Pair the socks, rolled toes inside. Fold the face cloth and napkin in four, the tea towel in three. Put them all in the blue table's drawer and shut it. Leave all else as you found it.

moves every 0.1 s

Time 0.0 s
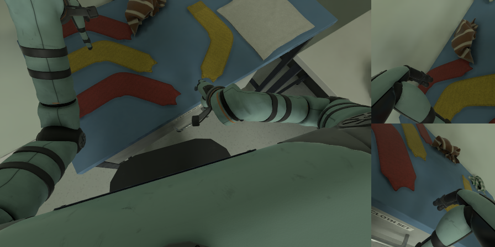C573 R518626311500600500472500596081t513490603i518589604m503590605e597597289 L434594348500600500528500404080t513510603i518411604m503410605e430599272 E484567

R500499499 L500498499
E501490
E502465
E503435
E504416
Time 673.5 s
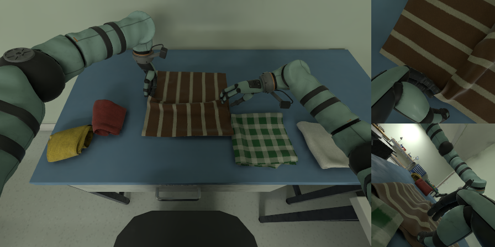C559 R537612341446584496416446494030t513518604i518561605m504561605e602584278 L468611351484565426486424436030t513482604i518439605m503439605e433550306 E500548

R509495502500502497500 L497494505505500499500
R510494503500504496500 L498493506506500499500
R510493504500505495500 L498492507507500498500
R508491504501506495500 L497491507508500498500
R507490505500507494500 L497490507509500498500
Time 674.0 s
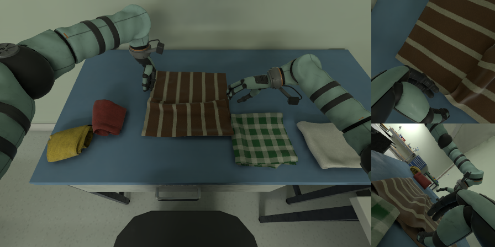C559 R543609344453588500412453501030t513518604i518561605m504561605e606580277 L467609355485574435484433428030t513482604i518439605m503439605e429547306 E500548

R506489505500508494500e509487501 L498489507509500498500
R505488505500509494500 L498490506509500498500
R504487505500509494500 L498490504509500498500
R502488505500509495500 L498490503508500498500
R501490504499507496500 L498492502506500498500
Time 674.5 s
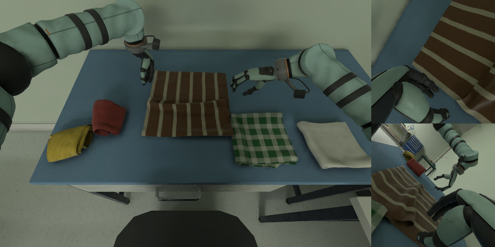C559 R546603348463593506409463516030t513518604i518561605m504561605e611573276 L466604360488585448482447417030t513482604i518439605m503439605e422544305 E500548

R500493502499505497500 L499494501504500499500
L499497500502500499500
R500497499
hold
R499498499
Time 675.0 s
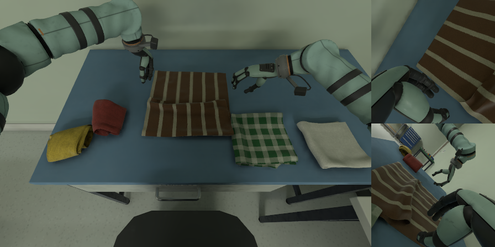C559 R546602348466594507408465520030t513518604i518561605m504561605e612572277 L466603360489587451481450415030t513482604i518439605m503439605e420543304 E500548

Rt500496500i500503500m499503500 L500498499t500503500i500497500m500497500
R499499502500502498500t500493500i500507500m499507500 L500498501502502500500t500507500i500493500m500493500
R498498506500504497500 L500498504504504499500
R497498511499506496500 L501498507505506498500
R496499515499509494500m500501500 L502499510507508498500
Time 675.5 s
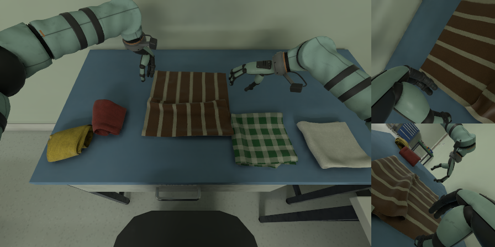C559 R546602352470595508408469526043t513512604i518567605m503568605e611570279 L467603363488589456475455414043t512488604i518433605m503433605e420544304 E500548

R495499518499510494500 L502499512509510498500
R494499519498511494500 L502499513509511497500e502504500
R493500519498511493500 L502500513509510496500
R494500519498511493500 L503499512509510496500
R493500518498511494500 L503500512509511495500
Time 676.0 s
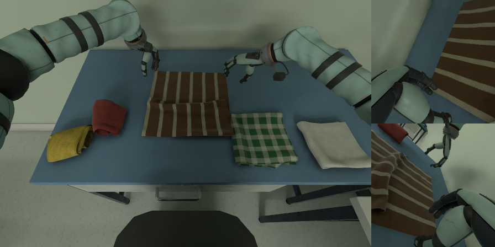C559 R543603364485599508413483547044t513511604i518568605m503568605e605566286 L469604372486596476454472416044t513489604i518433605m503432605e420547304 E500548

R492501518498511495500 L504501513508511495500
R492503519497511495500 L504502512508510495500
R492505519497511494500 L504504512508510495500
R491507518498511495500 L505507512508511494500
R490510517498510496500 L505510511507510494500
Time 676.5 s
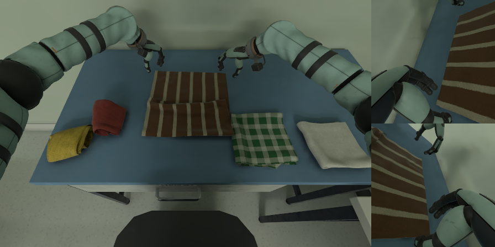C559 R539607375495600504424494565044t513511604i518568605m503568605e596563294 L472607380493599492435490424044t513489604i518433605m503432605e422553303 E500548

R490512516497509496500 L505512509506509495500
R490512514498508496500 L505513508505508495500
R492509509499506498500 L504510505504506496500
R495507505499504499500 L503506502503504498500
R497502502500502499500 L502502500
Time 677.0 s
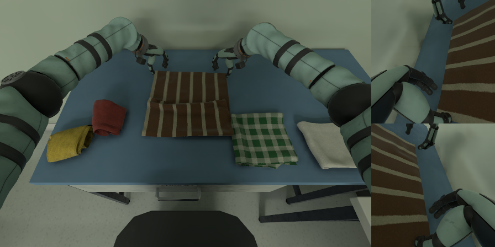C559 R535613381500600500432500573044t513511604i518568605m503568605e584563299 L474613384499600499426499432044t513489604i518433605m503432605e427560303 E500548

R499499499 L500499499501500500500
L500498498
hold
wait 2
R500500499 L500499498
R500502499 L500501498
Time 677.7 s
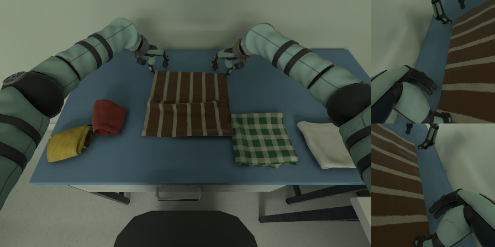C559 R535613381500600500432500573044t513511604i518568605m503568605e584563299 L474613385499600500427500432044t513489604i518433605m503432605e428560303 E500548

R500504498 L499504497
R499505498 L500505497
R499505498 L500505498
R500505498 L500505498
R500504498 L500504498
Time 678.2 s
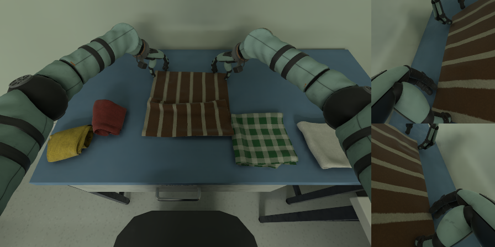C559 R535617381500600500432500573044t513511604i518568605m503568605e583565299 L474617385500600500427499432044t513489604i518433605m503432605e429562303 E500548

R500503499 L500502498
hold
L499499498
hold
L500499498
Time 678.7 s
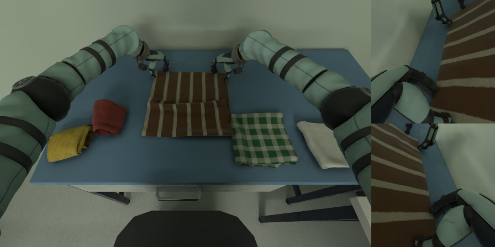C559 R535618381500600500432500573044t513511604i518567605m503568605e582566299 L474618385500600500427500432044t513489604i518432605m503432605e430563303 E500548

Rt499500500
hold
Rt499503500i500497500m500498500 Lt500497500i500503500m500503500
R500500497t500505500i500495500m500495500 L501499497t500495500i500505500m500505500
R499500497 Lt500495500m500505500
R498500497t500505500i500495500m500495500 L501499496t500495500i500505500m500505500
R498500497t500504500i500495500m500495500 L501499496t500496500i500505500m500505500
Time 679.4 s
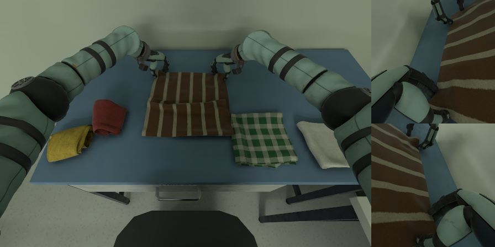C559 R535618381500600500432500573034t512515604i518563605m503562605e583566299 L475618384500600500427500432033t513484604i517437605m503439605e429563303 E500548

R498500496t500504500i500495500 L501499496t500496500i500506500m500505500
R499500496t501504500i500496500m500495500 L501499496t500496500i500506500m500505500
R499500496t501504500i500495500m500496500 L502499496t500496500i500506500m500505500
R498500496t501504500i500495500m500495500 Lt500496500i500506500m500505500
R498500497t501504500i500495500m500495500 L501499497t500496500i500506500m500505500
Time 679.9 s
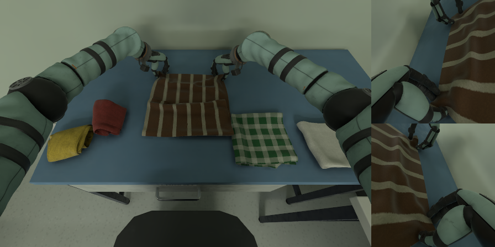C559 R534618380500600500432500573024t512520604i518557605m503556605e584566299 L476618384500600500427500432022t513479604i517443606m503445605e428563303 E500548

R498500497t500504500i500495500m500495500 L501500496t500496500i500507500m500505500
R498501496t500504500i500495500m500495500 L501500496t500496500i500507499m500506500
R498501496t500504500i500495500m500495500 L501500496t500496500i500508499m500506500
R498501497t501504500i500494500m500495500 L501500496t500495500i500507499m500506499
R499501497t501505500i500494500m500495500 L502500497t500495500i500506500m500506500
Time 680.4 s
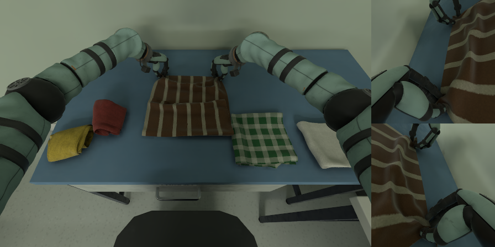C559 R533618379500600501432500573011t512526604i518550606m503548606e584566299 L477618382500600500427500432007t512473605i518452606m503455605e427563303 E500548

R499501496t500505500i500494500m500494500 L502500497t500495500i500506500m500506500
R499501497t500505500i500493500m500494500 L501500497t500494500i500507499m500505500
Rt500505500i500493499m500494499 Lt500494500i500507498m500506499
Rt500505500i500493498m500493499 Lt501493500i500506498
Rt500506500i500494498 Lt501492498i499504498
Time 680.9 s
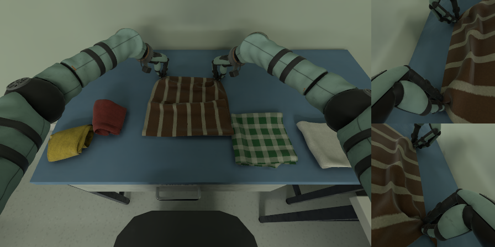C559 R532618378500600500432500573000t513530605i518542605m503542607e584566299 L477618382500600500427500432000t512470606i518459605m503458607e427563303 E500548

Rt500503499i500498499m501498499 Lt503480492i498511495m501509495
Rt501514495i499492497m501494497 Lt504470486i497517491m502512493
Rt503525489i497484493m502489494 Lt505468483i497519489m502513492
Rt504532484i497480490m502487493 Lt504472485i497516491m503512493
hold
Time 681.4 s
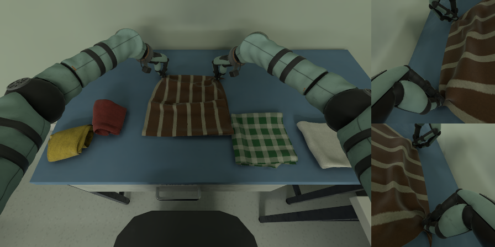C559 R532618378501600500432500573000t511541602i518537604m503536604e584566299 L477618382500600500427500432000t512463604i518464603m503460606e427563303 E500548

Ri497483490m502491495
Rt505522488
hold
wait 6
R499498497500501500500 L500498498501500499500
R500496497501501501500 L500495497
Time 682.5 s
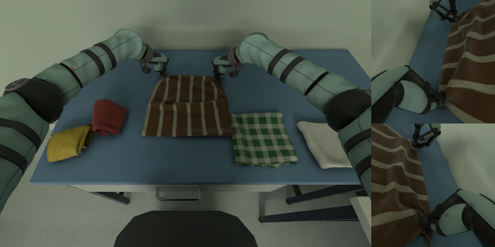C559 R532618378500600500432500574000t512542602i518537604m504536604e585566298 L477618381500600500427500432000t511463604i517464603m503460606e426563302 E500548

R500493496 L499492496501499499500
R500489495502501501500 L499489495502499498500
R500487494502501502500 L499487495502499498500
R500488494502501502500 L499487495502499498500
R500489495502501502500 L500488495501499498500e494494500
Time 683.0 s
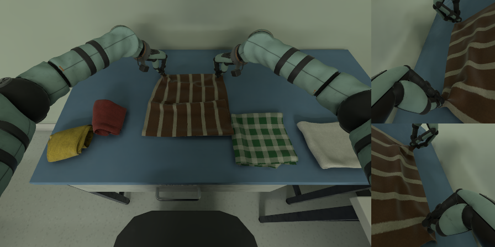C559 R532613376498600504434495575000t512542602i518537604m504536604e590565297 L477613380503600503428505431000t511463604i517464603m503460606e420561301 E500548

R500490496501501502500e504495500 L500490495501499498500
R500491497501501501500 L499491496501499499500
R500493497t501493502i500504502m500505501 L499493496501499499500
Rt500493502i501505502
Rt500499499i501500500m500503500
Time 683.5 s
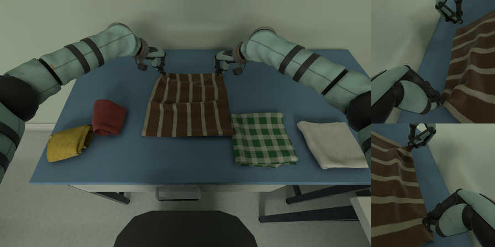C559 R532610375496600506435493575000t512541602i519542605m504538604e592563296 L477610379505600505429507430000t511463604i517464603m503460606e416559301 E500548

Rt500499499
Rt499496500i501500500m499503501
Rt498497500i501500500m499502501
Rt498497500
Rt498494501i500503501m499505502
Rt498481503i502513503m498516504
R499499500t497468503i502527504m498530504
R499500500t499468501i500528501m500526501
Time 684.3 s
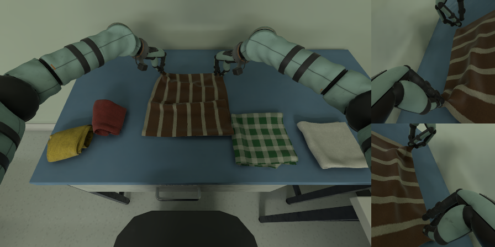C559 R532610375496600505434493575015t510525603i522552608m501553607e592563296 L477610379505600505429507430000t511463604i517464603m503460606e416559301 E500548

R500500500499500500500t500479500
R500500500499500499500t501490500i499515498m502510498
R499499501t501497500i498510498
R499500501499499499500i498507498
R499500500t501500500i498504498
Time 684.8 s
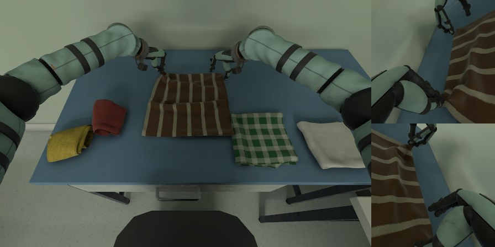C559 R532611376497600504434496575055t511505604i519573608m503573606e590563297 L477610379505600505429507430000t511463604i517464603m503460606e416559301 E500548

R499500500i499504498
R500500500499500499500t501500501i500503498
R500500500t501501501i500503498
R499500500500499499500m500499500
R499500501500499499500i499499498
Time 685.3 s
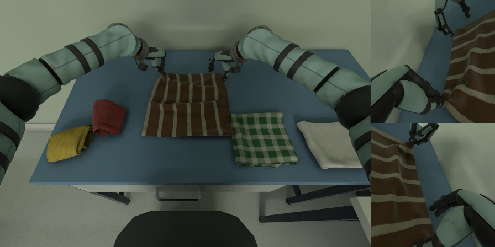C559 R532612377498600502433497575056t512505604i518574607m503573606e588563298 L477610379505600505429507430000t511463604i517464603m503460606e416559301 E500548

R500500501499500499500
R500500500i500498499
R499499500500499499500
R499499500499499499500
R499499500
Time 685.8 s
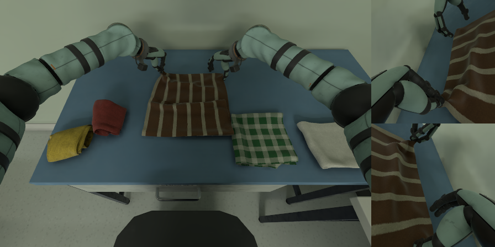C559 R531613378500600500432500574054t512506605i518572605m503572606e586563299 L477610379505600505429507430000t511463604i517464603m503460606e416559301 E500548

R500499500
R500499499
hold
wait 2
R500500499
R500502499
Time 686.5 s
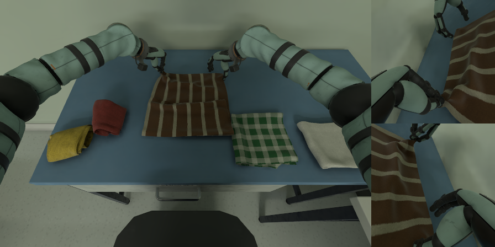C559 R531614378500600500432500574054t512506605i518572605m503572606e585563299 L477610379505600505429507430000t511463604i517464603m503460606e416559301 E500548

R500504498
R500505498
R500506499
R500506499
R500504498
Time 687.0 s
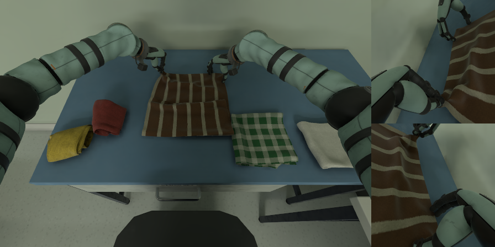C559 R531618379500600500432500574054t512506605i518572605m503572606e584565299 L477610379505600505429507430000t511463604i517464603m503460606e416559301 E500548

R500502498
R500501498
hold
Rm501500500
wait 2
Rt500504500i500494500m500495500
